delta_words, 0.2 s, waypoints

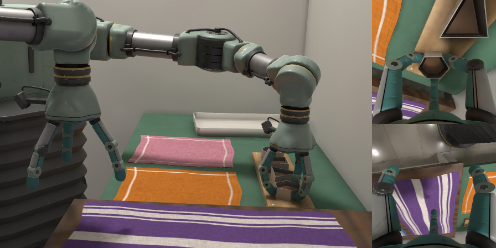R -182 301 870, 0 100 0, 64 0 77, 142, tips 0 -82 147, 71 41 147, -71 41 147. L 232 401 1073, 0 100 0, 53 0 85, 49, tips 0 32 146, 29 -17 146, -28 -15 146. Base. Camera 433, 1 24 97, 100 -3 0

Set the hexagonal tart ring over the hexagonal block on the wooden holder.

R left 1 tipaway 0t500504500i497498500m503498500 L right 1 tipaway 0 close 15t500491497i489508496m511507496 B500500500
